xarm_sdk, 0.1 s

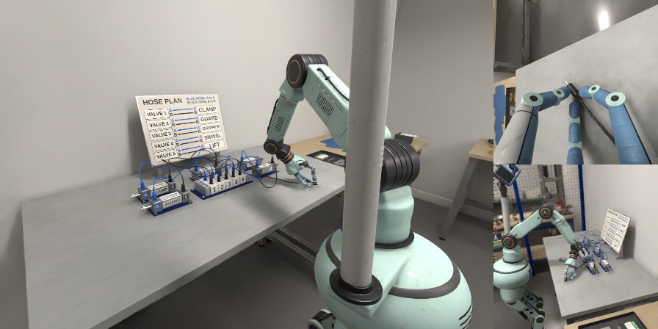R 338 -295 866, -47 -54 -70, 46 53 -72, 18, tips 0 -19 147, 15 6 146, -15 6 145. Base. Camera -211 590 1321, 70 -62 -36, -66 -75 3
arm.set_servo_cartesian([338.2, -295.0, 866.1, -134.2, -0.2, 138.8])
arm.set_gripper_position(108)
arm.move_thumb(0.0, -18.8, 147.1)
arm.move_index(15.1, 5.8, 145.8)
arm.move_middle(-14.9, 6.3, 145.2)
base.move(0.0, 0.0, 0.0)

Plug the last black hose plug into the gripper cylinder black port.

arm.set_servo_cartesian([337.5, -295.0, 861.5, -134.3, -0.2, 138.8])
arm.set_gripper_position(126)
arm.move_thumb(0.0, -18.7, 147.1)
arm.move_index(16.1, 10.2, 146.7)
arm.move_middle(-16.6, 9.5, 146.9)
base.move(0.0, 0.1, 0.0)
